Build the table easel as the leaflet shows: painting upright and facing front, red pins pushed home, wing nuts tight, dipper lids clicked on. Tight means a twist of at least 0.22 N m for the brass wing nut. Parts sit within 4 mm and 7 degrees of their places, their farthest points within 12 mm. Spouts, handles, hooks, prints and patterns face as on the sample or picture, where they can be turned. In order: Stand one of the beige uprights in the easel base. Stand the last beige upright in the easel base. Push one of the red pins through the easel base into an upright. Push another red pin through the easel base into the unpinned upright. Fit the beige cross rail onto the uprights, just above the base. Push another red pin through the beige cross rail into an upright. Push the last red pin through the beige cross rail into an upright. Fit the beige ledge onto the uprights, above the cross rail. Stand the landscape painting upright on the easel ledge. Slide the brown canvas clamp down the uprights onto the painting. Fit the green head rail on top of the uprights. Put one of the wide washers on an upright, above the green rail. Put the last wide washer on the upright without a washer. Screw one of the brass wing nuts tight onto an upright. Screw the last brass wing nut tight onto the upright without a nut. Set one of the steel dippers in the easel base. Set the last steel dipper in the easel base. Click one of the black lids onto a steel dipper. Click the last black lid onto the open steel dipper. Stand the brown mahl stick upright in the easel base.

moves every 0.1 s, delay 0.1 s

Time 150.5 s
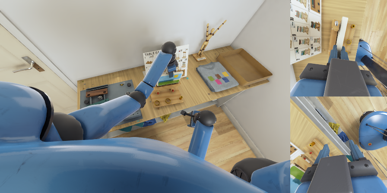C561 R581677301508597524478525406066e553648216 L550647375525597505520500402013e492621311

L500509500500500500500
L500509500
L500509500
L500510499
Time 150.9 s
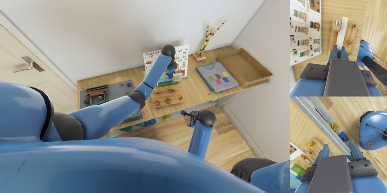C561 R581677301508597524478525406066e554648216 L550652375525597506520500402013e492622310

L500508499
L500505500
hold
hold
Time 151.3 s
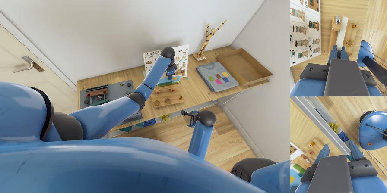C561 R581677301508597524478525406066e554648216 L550654375525597506520500402013e491623310

L500501499500500500517
hold
hold
hold
L500500500
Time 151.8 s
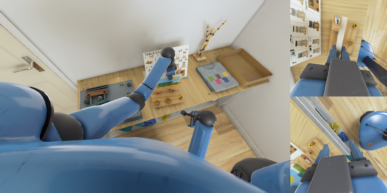C561 R581677301508597524478525406066e554648216 L550654375525597506520501402026e491623310

hold
L500496500
L500489500
L499479501500500500531
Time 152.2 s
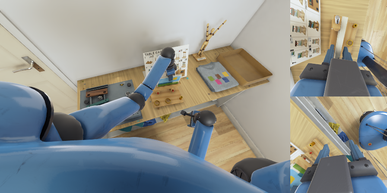C561 R581677301508597524478525406066e554648216 L550654375525597506520500402030e491623310

L499469503501499499500
L496469509502495498500
L491480518504489497500
L487492526506485496500
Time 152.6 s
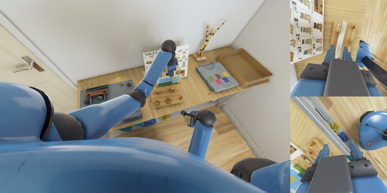C561 R581677301508597524478525406066e553648216 L549643377526596508523502403030e492620312

L484499528507483496500
L482503526507483496500
L480505525507483496500
L478506523507482496500
